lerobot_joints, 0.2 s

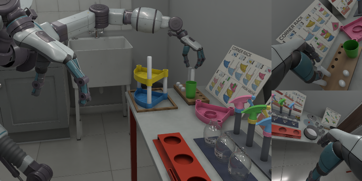R joints 106 65 -33 125 -105 105 -132, 614 -323 358, 0 0 -100, 100 0 0, 119, tips 21 -14 152, 30 130 154, 6 130 155. L joints -17 108 40 66 120 -47 -24, 782 748 161, 0 0 -100, -100 10 0, 31, tips 22 -32 153, 34 -83 155, 9 -83 154. Torso joints 320. Base. Camera 1031 -910 624, -32 88 -35, 94 34 -1
{"right_j1.pos": 106.4, "right_j2.pos": 65.1, "right_j3.pos": -33.4, "right_j4.pos": 125.3, "right_j5.pos": -104.5, "right_j6.pos": 104.9, "right_j7.pos": -132.4, "right_grip.pos": 100, "right_thumb_x.pos": 21.3, "right_thumb_y.pos": -13.6, "right_thumb_z.pos": 151.9, "right_index_x.pos": 29.9, "right_index_y.pos": 129.6, "right_index_z.pos": 153.6, "right_middle_x.pos": 5.7, "right_middle_y.pos": 130.3, "right_middle_z.pos": 154.5, "left_j1.pos": -17.5, "left_j2.pos": 108.5, "left_j3.pos": 39.5, "left_j4.pos": 66.1, "left_j5.pos": 120.1, "left_j6.pos": -47.3, "left_j7.pos": -23.6, "left_grip.pos": 26, "left_thumb_x.pos": 21.6, "left_thumb_y.pos": -32.3, "left_thumb_z.pos": 153.0, "left_index_x.pos": 33.7, "left_index_y.pos": -83.5, "left_index_z.pos": 154.5, "left_middle_x.pos": 8.8, "left_middle_y.pos": -83.3, "left_middle_z.pos": 154.0, "t1.pos": 320.4, "forward.pos": 0.0, "left.pos": 0.0, "turn_left.pos": 0.0}

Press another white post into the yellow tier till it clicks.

{"right_j1.pos": 106.4, "right_j2.pos": 65.0, "right_j3.pos": -33.5, "right_j4.pos": 125.3, "right_j5.pos": -104.6, "right_j6.pos": 104.9, "right_j7.pos": -132.4, "right_grip.pos": 100, "right_thumb_x.pos": 21.2, "right_thumb_y.pos": -13.5, "right_thumb_z.pos": 151.9, "right_index_x.pos": 30.0, "right_index_y.pos": 129.5, "right_index_z.pos": 153.6, "right_middle_x.pos": 5.7, "right_middle_y.pos": 130.2, "right_middle_z.pos": 154.5, "left_j1.pos": -19.1, "left_j2.pos": 108.7, "left_j3.pos": 39.6, "left_j4.pos": 65.9, "left_j5.pos": 120.9, "left_j6.pos": -45.9, "left_j7.pos": -24.1, "left_grip.pos": 23, "left_thumb_x.pos": 21.6, "left_thumb_y.pos": -35.3, "left_thumb_z.pos": 153.0, "left_index_x.pos": 34.1, "left_index_y.pos": -82.7, "left_index_z.pos": 154.5, "left_middle_x.pos": 8.8, "left_middle_y.pos": -82.3, "left_middle_z.pos": 154.0, "t1.pos": 320.3, "forward.pos": -0.2, "left.pos": 0.0, "turn_left.pos": 0.0}
